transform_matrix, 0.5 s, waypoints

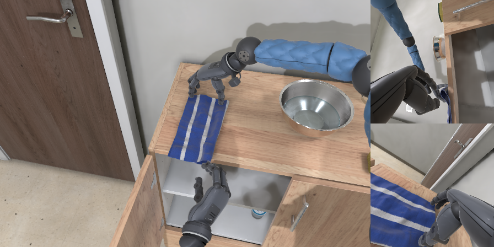R 663 -536 830, 1 1 -100, 100 9 1, 79, tips 17 -1 124, 28 95 125, 6 95 125, -17 94 121. L 523 -277 829, 69 -68 -25, 49 70 -51, 21, tips 17 -28 123, 25 -65 124, 6 -66 124, -14 -66 121. Camera 339 95 1513, 36 -55 -75, -85 -52 -2
right matrix: -0.089 0.996 0.012 0.663 0.996 0.089 0.013 -0.536 0.012 0.013 -1.000 0.830; gripper: 0.079; thumb: 0.017 -0.001 0.124; index: 0.028 0.095 0.125; middle: 0.006 0.095 0.125; ring: -0.017 0.094 0.121
left matrix: -0.525 0.495 0.692 0.523 -0.230 0.701 -0.675 -0.277 -0.819 -0.514 -0.255 0.829; gripper: 0.021; thumb: 0.017 -0.028 0.123; index: 0.025 -0.065 0.124; middle: 0.006 -0.066 0.124; ring: -0.014 -0.066 0.121

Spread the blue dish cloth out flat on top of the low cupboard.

right matrix: -0.224 0.974 0.008 0.659 0.973 0.224 0.056 -0.519 0.053 0.020 -0.998 0.822; gripper: 0.083; thumb: 0.017 -0.002 0.124; index: 0.028 0.096 0.125; middle: 0.006 0.097 0.125; ring: -0.017 0.097 0.121
left matrix: -0.525 0.495 0.692 0.523 -0.230 0.701 -0.675 -0.277 -0.819 -0.514 -0.254 0.829; thumb: 0.017 -0.027 0.124
